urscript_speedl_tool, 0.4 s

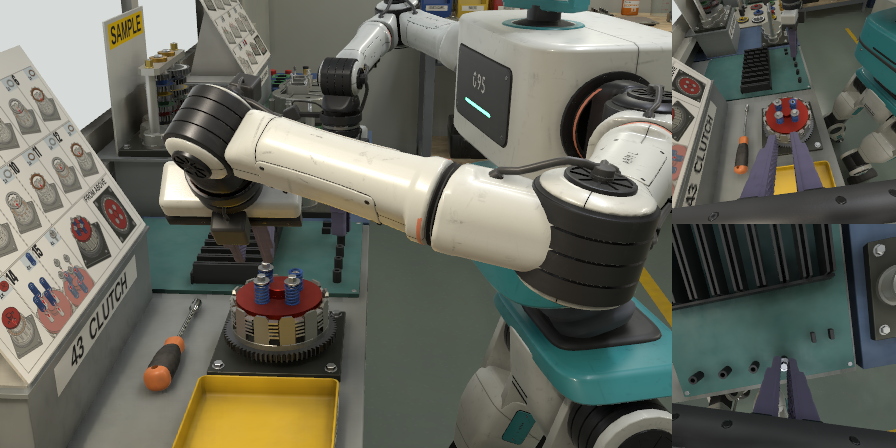R 8 513 1272, 0 100 0, 38 0 93, 10. L -92 353 808, 4 71 70, 100 0 -5, 20. Base. Camera 549, 0 37 93, 100 0 0

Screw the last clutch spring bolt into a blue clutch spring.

speedl(in_tool([-0.009, -0.070, -0.132, 0.01, 0.00, -0.25]), a=5) # right
rq_move(243) # right
speedl(in_tool([0.000, 0.000, 0.000, 0.00, 0.00, 0.00]), a=5) # left
rq_move(215) # left
set_base([0.000, 0.000, 0.000])
